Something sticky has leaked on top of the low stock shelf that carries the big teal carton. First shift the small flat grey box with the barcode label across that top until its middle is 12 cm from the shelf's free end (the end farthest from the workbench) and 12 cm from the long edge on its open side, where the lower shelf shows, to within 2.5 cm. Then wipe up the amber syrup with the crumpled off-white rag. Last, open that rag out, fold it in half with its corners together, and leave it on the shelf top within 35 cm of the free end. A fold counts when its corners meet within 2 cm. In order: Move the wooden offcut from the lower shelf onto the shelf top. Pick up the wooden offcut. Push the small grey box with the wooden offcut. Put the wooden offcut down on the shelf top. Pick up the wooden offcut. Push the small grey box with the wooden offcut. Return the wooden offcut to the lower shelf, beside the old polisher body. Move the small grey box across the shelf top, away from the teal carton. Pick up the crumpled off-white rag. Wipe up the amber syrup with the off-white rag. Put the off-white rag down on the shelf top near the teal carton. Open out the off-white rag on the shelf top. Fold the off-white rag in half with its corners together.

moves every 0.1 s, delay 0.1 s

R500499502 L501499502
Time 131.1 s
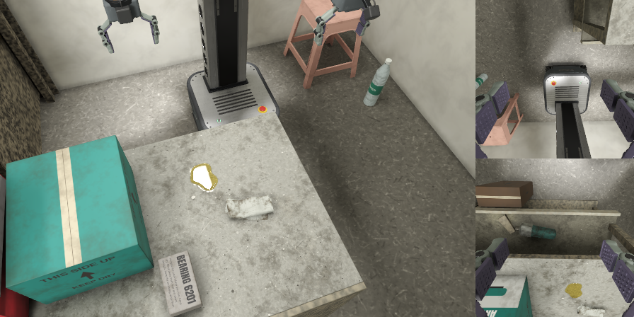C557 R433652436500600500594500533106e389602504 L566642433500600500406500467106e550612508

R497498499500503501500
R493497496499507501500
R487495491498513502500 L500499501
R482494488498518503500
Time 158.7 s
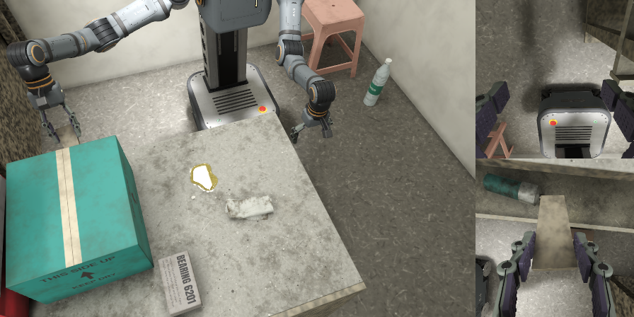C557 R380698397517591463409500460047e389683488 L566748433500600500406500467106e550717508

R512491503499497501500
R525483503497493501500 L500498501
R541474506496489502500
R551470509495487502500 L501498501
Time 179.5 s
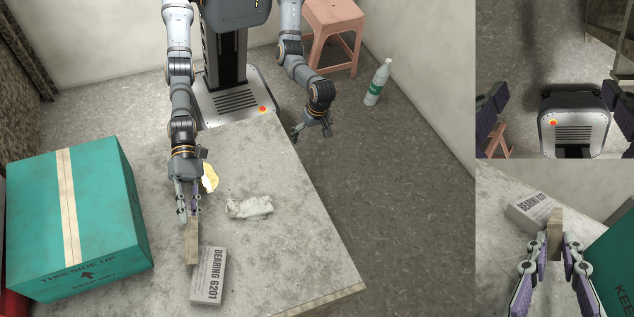C557 R475688330514520403416451478017e454700462 L566747433500600500406500467106e550717508

R502499504500499500500
R504499506500498500500
R506499510
R508498512500497500500
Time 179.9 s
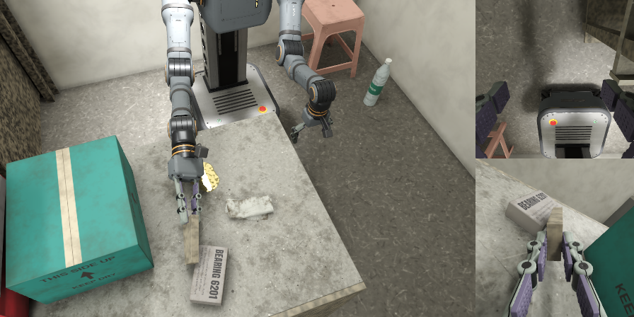C557 R475688331515519403416451477017e454701463 L566747433500600500406500467106e550717508

R509498513500497500500
R509498513
R509499512500497500500
R508499512500497500500
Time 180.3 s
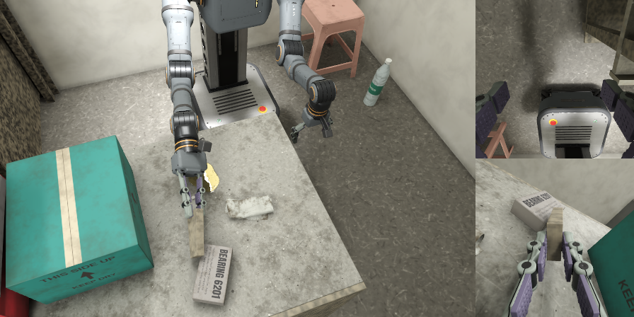C557 R478688335517519403416451476017e454705465 L566747433500600500406500467106e550717508

R507499511500497500500
R506499509
R504498506
hold
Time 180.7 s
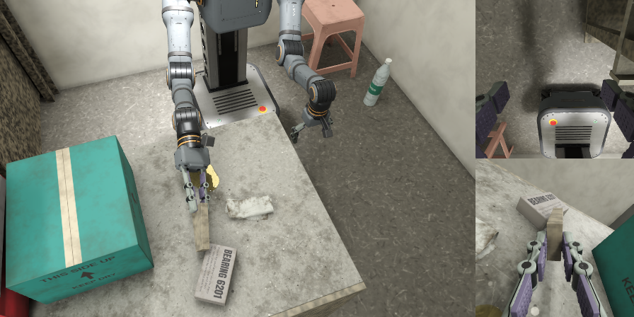C557 R480688338519519404417451474017e454708466 L566747433500600500406500467106e550717508

hold
hold
R501496501500498505500
R502494501500497510500
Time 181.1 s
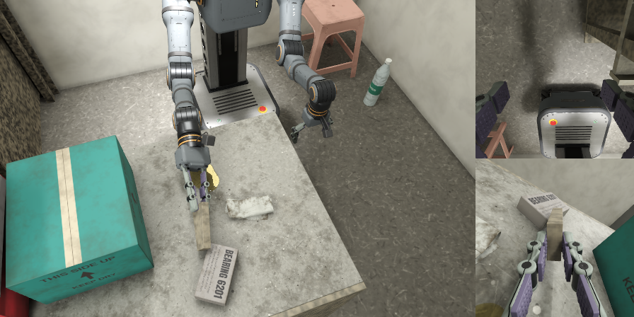C557 R480688338519519404417451474017e454709467 L566747433500600500406500467106e550717508

R503490500499496516500
R503488501498495519500
R503487501497495521500
R503487501497494522500
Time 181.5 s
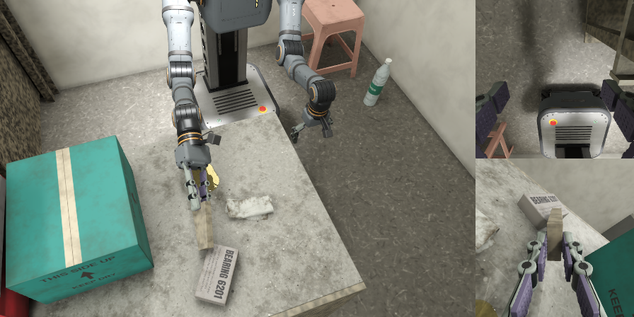C557 R481685338520522405430435470017e454706465 L566747433500600500406500467106e550717508

R503489501497494522500
R504489501497494522500
R503491502497495522500
R503492502496495522500
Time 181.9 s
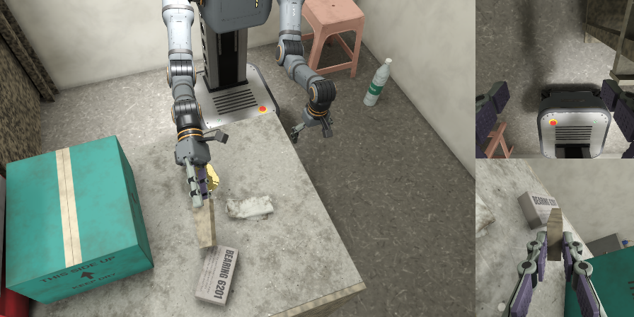C557 R482682338521524405452418469017e455704464 L566747433500600500406500467106e550717508

R504493502496494522500
R504495502496494521500
R504496501496494521500
R504498501495494521500
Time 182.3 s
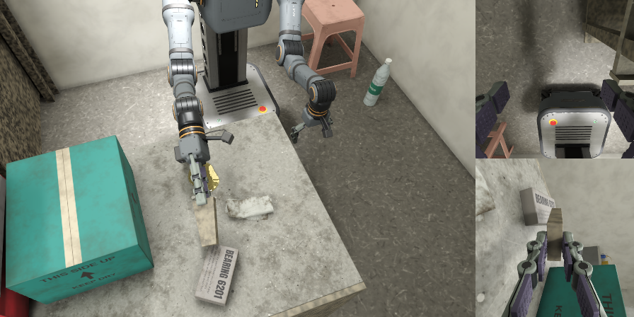C557 R483680338521525405478407471017e456702463 L566747433500600500406500467106e550717508

R504498500495494522500
R504499500495495522500
R505500499495495522500
R506500499495495522500
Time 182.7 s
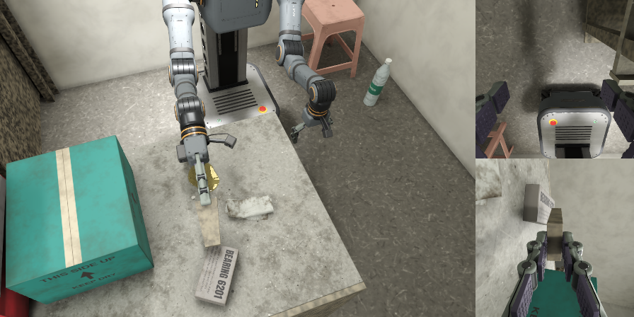C557 R484680338521525405506403476017e457701463 L566747433500600500406500467106e550717508

R507500497496495522500
R508500495496496522500
R510500493497496522500
R513500492498496522500
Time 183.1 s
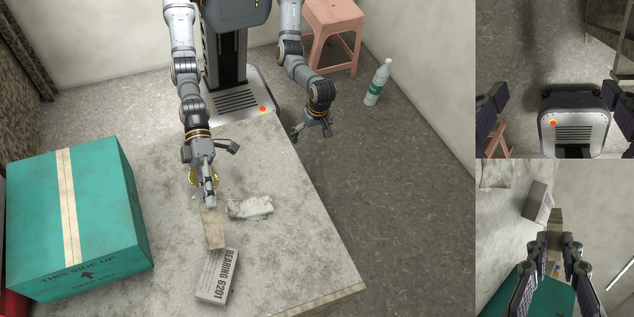C557 R487681336519525405533407482017e459700463 L566747433500600500406500467106e550717508

R517498491498497522500
R522497491499497522500
R527495493500497523500
R530493496500496522500
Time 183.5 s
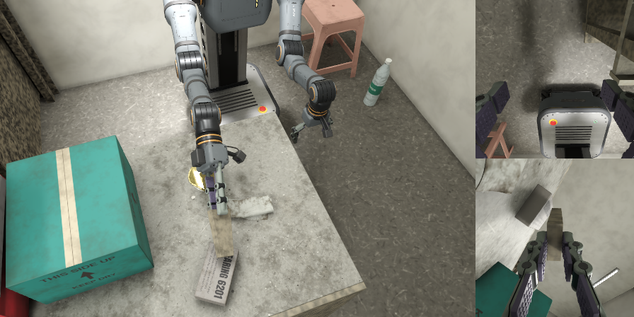C557 R493681332516528405558420486017e464692461 L566747433500600500406500467106e550717508

R529492500500496519500
R524494502500496515500
R514501502500498509500
R504510502
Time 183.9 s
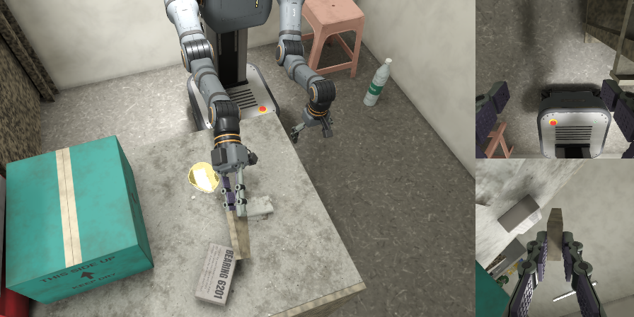C557 R503679331513532406575435489017e471680460 L566747433500600500406500467106e550717508

R498516501500500501500
R497518501
R498510501
R499505502
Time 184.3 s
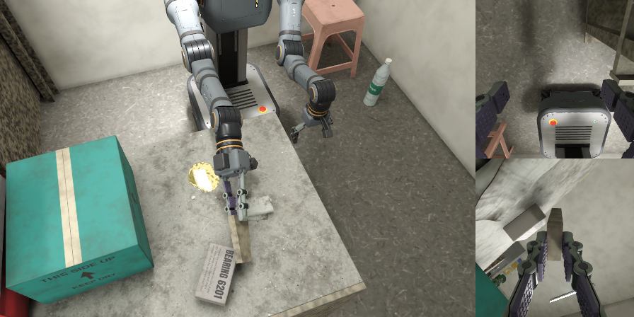C557 R503685330513532406577437489017e471680461 L566747433500600500406500467106e550717508

hold
hold
hold
hold
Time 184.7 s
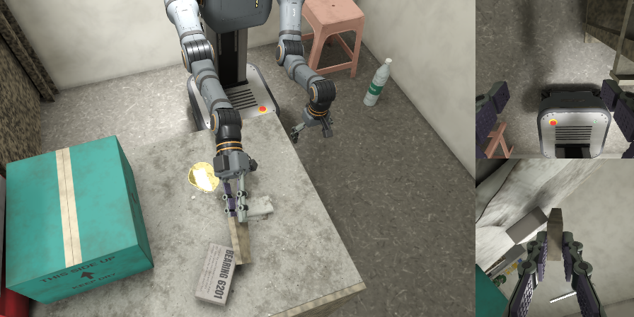C557 R503686330513532406577437489017e471680461 L566747433500600500406500467106e550717508

hold
R499498503
R499497503
hold
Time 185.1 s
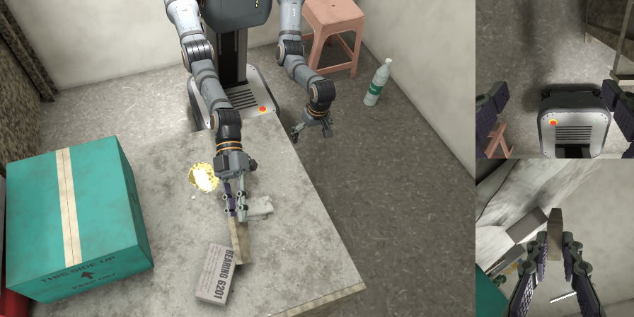C557 R503685330513532406577437489017e471680461 L566747433500600500406500467106e550717508

R499498503
hold
hold
hold
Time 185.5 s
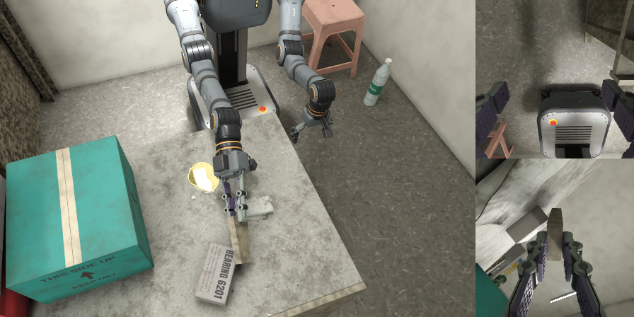C557 R502685330513532406577437489017e471681461 L566747433500600500406500467106e550717508

R497498504499501500500
R494498505
R490499507499502500500
R488499508
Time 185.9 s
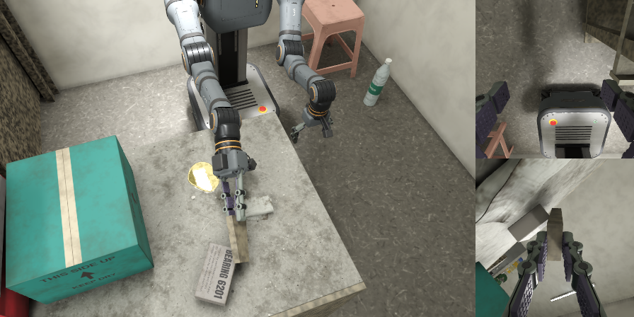C557 R501685331512532406576436489017e471683461 L566747433500600500406500467106e550717508

R487500509500502500500
R487500509500503500500
R488500510
R488500510
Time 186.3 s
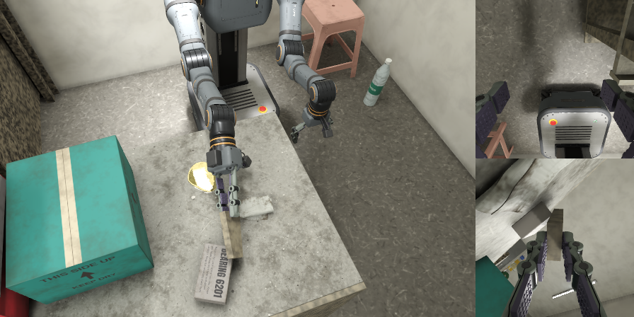C557 R497685333511531405576436488017e469691462 L566747433500600500406500467106e550717508

R489500509501502501500
R491499507
R494499505
hold
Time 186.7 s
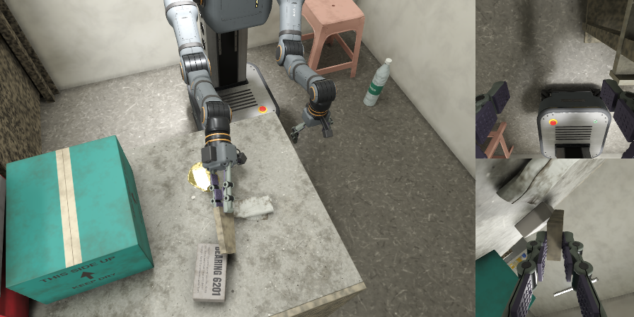C557 R494685336510531405576436487017e467696463 L566747433500600500406500467106e550717508

hold
hold
hold
hold
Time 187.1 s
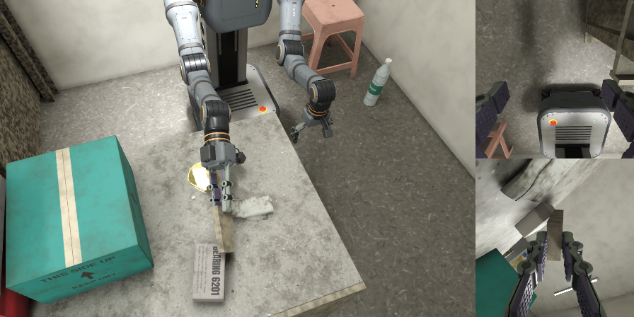C557 R493685336509531405576436487017e467697463 L566747433500600500406500467106e550717508

R504500500
R507500498
R508499494501499501500
R506497491500498501500
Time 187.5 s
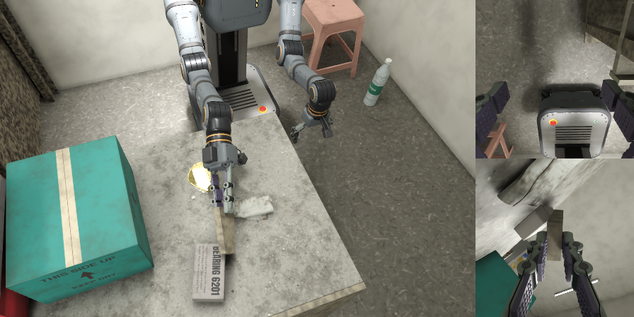C557 R495686336509532406576437486017e468696463 L566747433500600500406500467106e550717508

R502497487500496501500
R498498486500495502500
R494498487500495502500
R491498491500496502500
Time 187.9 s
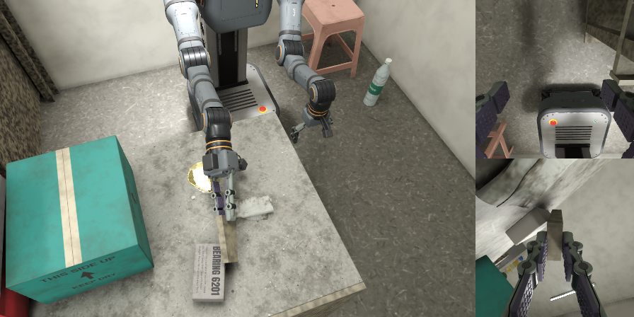C557 R496686330512532406578438489017e468687461 L566747433500600500406500467106e550717508

R489498497
R487498503500500501500
R485499506500502500500
R484499507500503500500
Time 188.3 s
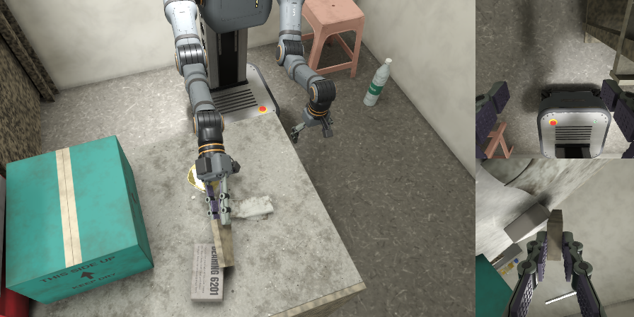C557 R492685329515532407579439492017e465684459 L566747433500600500406500467106e550717508

R484500508500503500500
R484500508500503501500
R484500508501503501500
R484500507501504501500
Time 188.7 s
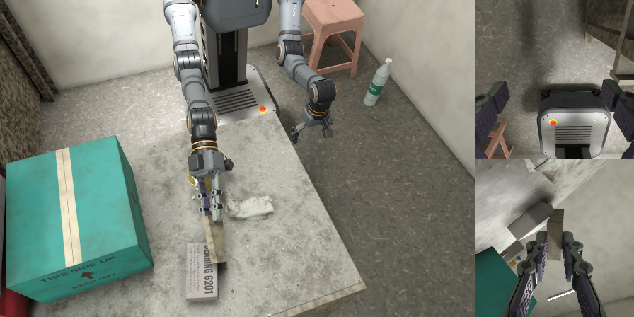C557 R487685331513531406579439491018e463691460 L566747433500600500406500467106e550717508

R484500507
R485500507
R485499507501503500500
R485499506501504500500
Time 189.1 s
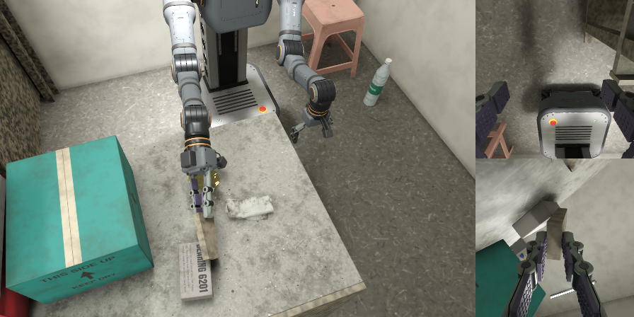C557 R482685333511532406578439489018e460695461 L566747433500600500406500467106e550717508

R486499505
R488499504500503501500
hold
hold
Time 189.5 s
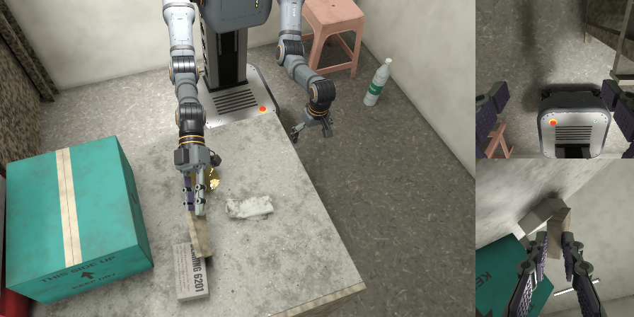C557 R477685334508532406578439486018e458698462 L566747433500600500406500467106e550717508

hold
hold
hold
hold
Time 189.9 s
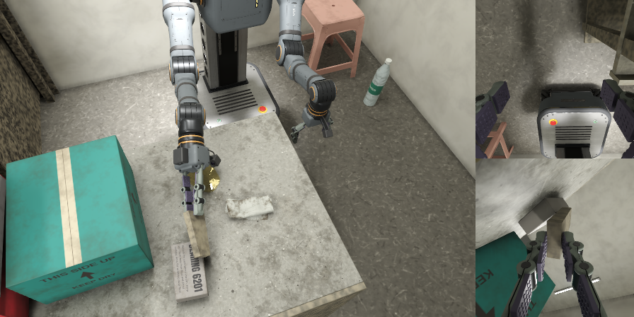C557 R477685334508532405578439486018e458698462 L566747433500600500406500467106e550717508

hold
R505499505
R510499508
R515499511
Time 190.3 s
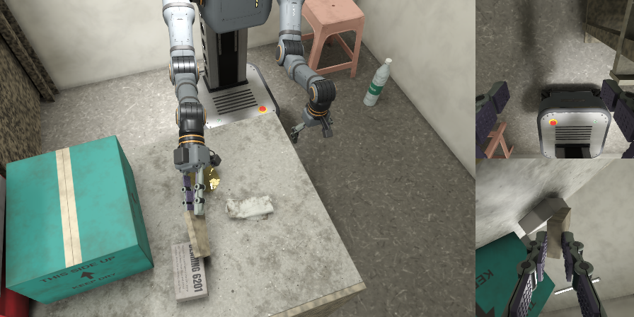C557 R478686335508532406578439486018e458698462 L566747433500600500406500467106e550717508

R515498511
R510498508
hold
hold
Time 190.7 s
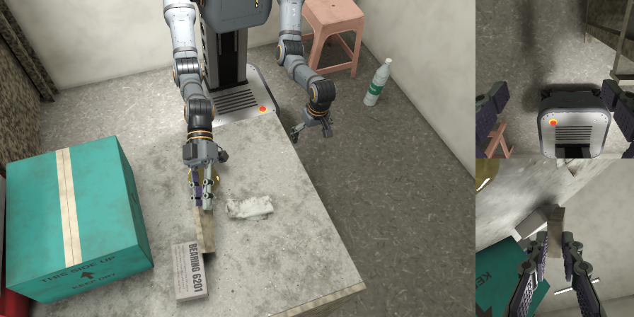C557 R482686338507532406578440485017e461701464 L566747433500600500406500467106e550717508

hold
hold
hold
R501498501
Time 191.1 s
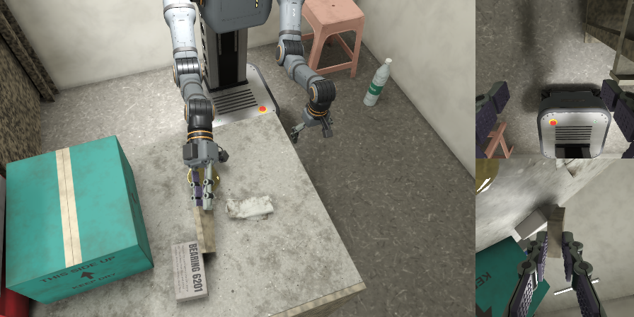C557 R482686338507532406578439485017e461701464 L566747433500600500406500467106e550717508

R502498500
hold
R501498501
hold
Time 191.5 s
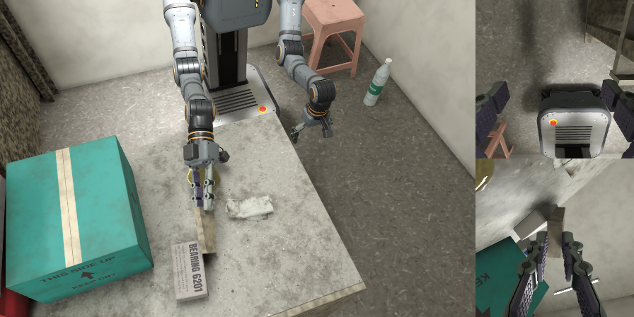C557 R483686337507532406578439485017e461700463 L566747433500600500406500467106e550717508

hold
hold
hold
R503492511499500495500
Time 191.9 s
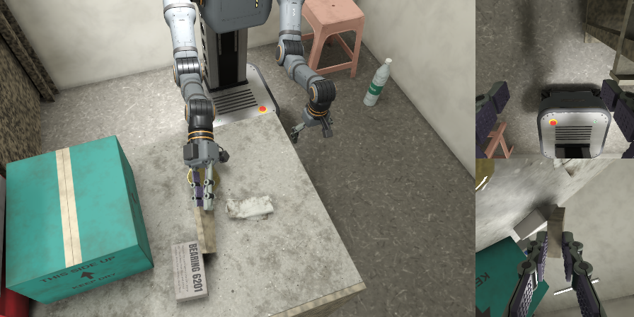C557 R483685337507532406578439485017e461700463 L566747433500600500406500467106e550717508

R507485523497499490500
R513478539495498485500
R518475549494497482500
R524476555493495480500
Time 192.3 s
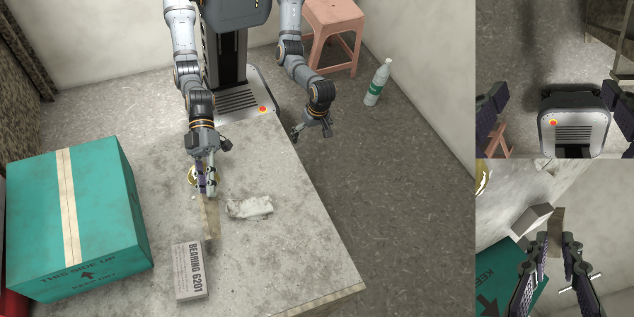C557 R485681346512528405570430489017e460706466 L566747433500600500406500467106e550717508

R527478557492493480500
R528481557492491480500
R528483557491491480500
R525485556491490481500
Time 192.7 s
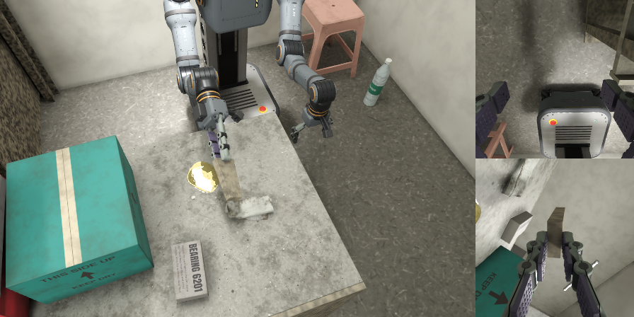C557 R494674366525515404552414500017e460719475 L566747433500600500406500467106e550717508

R522487556491490481500
R516490557492490481500
R512494558494489480500
R508503559497488481500
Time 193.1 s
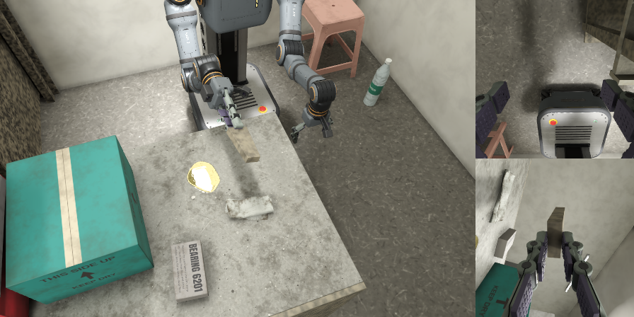C557 R501670386537498407530406514017e461731487 L566747433500600500406500467106e550717508

R505513559500486482500
R504527556506485487500
R505537551510484491500
R507544546514483496500
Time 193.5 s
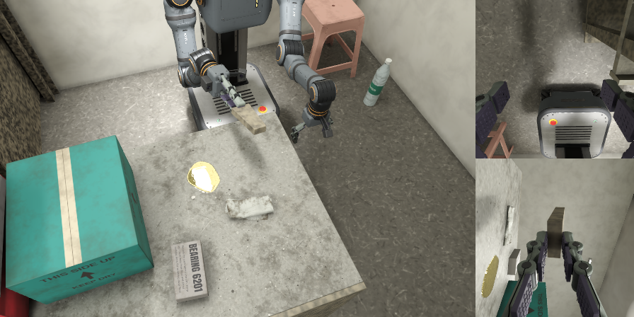C557 R502676406550492414508401514017e455741503 L566747433500600500406500467106e550717508

R508547542516483499500
R507541536515485502500
R506534529512489502500
R503523519507493502500
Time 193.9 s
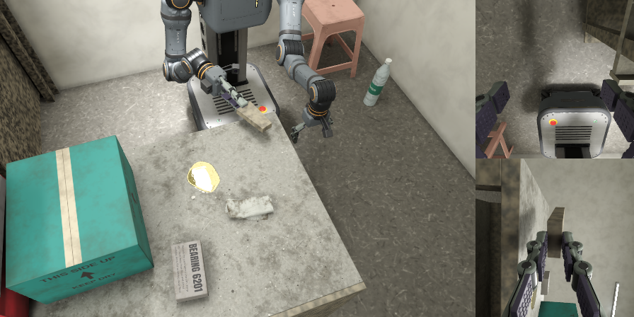C557 R505692420565505425506400498017e439744514 L566747433500600500406500467106e550717508

R500516511
R498510505
R498507504
R499505503
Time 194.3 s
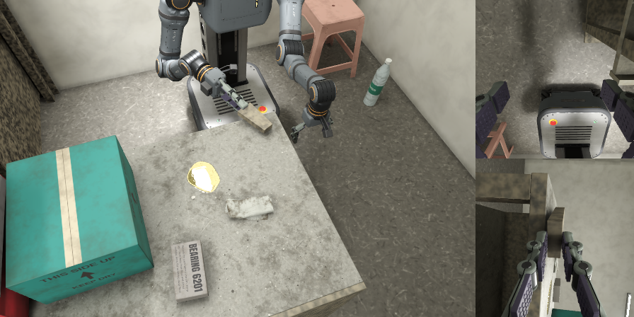C557 R505698424569510428507400494017e431743518 L566747433500600500406500467106e550717508

hold
hold
hold
hold
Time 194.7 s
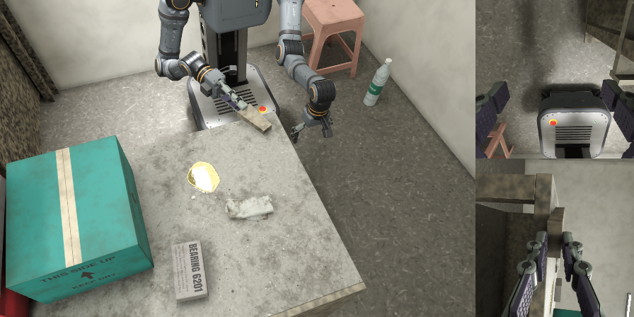C557 R505699424569510428507400494017e430743519 L566747433500600500406500467106e550717508

hold
hold
R499499500
hold
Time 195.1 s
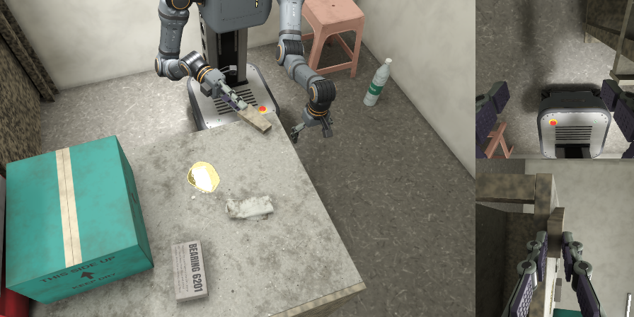C557 R505699424569510428507400494017e430743519 L566747433500600500406500467106e550717508

hold
hold
hold
R501500501
